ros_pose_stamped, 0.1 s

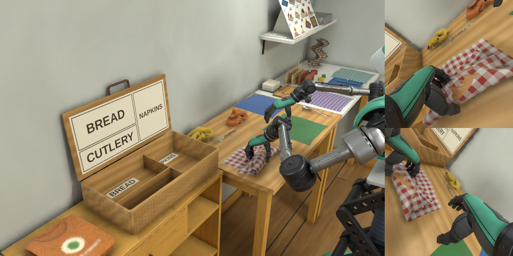R 553 -172 909, 10 7 -99, 82 56 12, 84, tips 15 -3 124, 21 96 125, 4 96 125, -13 96 122, -28 98 106. L 525 60 835, -4 0 -100, -100 0 4, 59, tips 15 -2 124, 21 -76 126, 4 -74 125, -13 -70 122, -28 -70 109. Base. Camera -87 1342 1712, 54 -70 -46, -80 -61 0
right_pose: {position: {x: 0.5527, y: -0.1724, z: 0.9095}, orientation: {x: 0.468, y: 0.881, z: 0.053, w: 0.029}}
right_gripper: {position: 0.0839}
right_thumb: {thumb_x: 0.0147, thumb_y: -0.0027, thumb_z: 0.1242}
right_index: {index_x: 0.0211, index_y: 0.0962, index_z: 0.1253}
right_middle: {middle_x: 0.0041, middle_y: 0.0961, middle_z: 0.1251}
right_ring: {ring_x: -0.0130, ring_y: 0.0962, ring_z: 0.1216}
right_little: {little_x: -0.0278, little_y: 0.0975, little_z: 0.1059}
left_pose: {position: {x: 0.5247, y: 0.0604, z: 0.8351}, orientation: {x: 0.709, y: -0.705, z: -0.013, w: 0.015}}
left_gripper: {position: 0.0586}
left_thumb: {thumb_x: 0.0153, thumb_y: -0.0016, thumb_z: 0.1241}
left_index: {index_x: 0.0207, index_y: -0.0763, index_z: 0.1256}
left_middle: {middle_x: 0.0043, middle_y: -0.0743, middle_z: 0.1252}
left_ring: {ring_x: -0.0125, ring_y: -0.0702, ring_z: 0.1218}
left_little: {little_x: -0.0279, little_y: -0.0704, little_z: 0.1091}
base: {forward: 0.0000, left: 0.0000, turn_left: 0.000}

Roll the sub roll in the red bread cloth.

right_pose: {position: {x: 0.5394, y: -0.1611, z: 0.9102}, orientation: {x: 0.502, y: 0.861, z: 0.071, w: 0.042}}
right_gripper: {position: 0.0854}
right_thumb: {thumb_x: 0.0147, thumb_y: -0.0036, thumb_z: 0.1242}
right_index: {index_x: 0.0211, index_y: 0.0968, index_z: 0.1252}
right_middle: {middle_x: 0.0041, middle_y: 0.0969, middle_z: 0.1251}
right_ring: {ring_x: -0.0130, ring_y: 0.0969, ring_z: 0.1216}
right_little: {little_x: -0.0276, little_y: 0.0979, little_z: 0.1060}
left_pose: {position: {x: 0.5247, y: 0.0606, z: 0.8350}, orientation: {x: 0.706, y: -0.702, z: -0.064, w: 0.066}}
left_gripper: {position: 0.0441}
left_thumb: {thumb_x: 0.0149, thumb_y: -0.0123, thumb_z: 0.1251}
left_index: {index_x: 0.0214, index_y: -0.0700, index_z: 0.1251}
left_middle: {middle_x: 0.0044, middle_y: -0.0727, middle_z: 0.1255}
left_ring: {ring_x: -0.0124, ring_y: -0.0686, ring_z: 0.1212}
left_little: {little_x: -0.0278, little_y: -0.0711, little_z: 0.1091}
base: {forward: 0.0000, left: -0.0001, turn_left: 0.000}
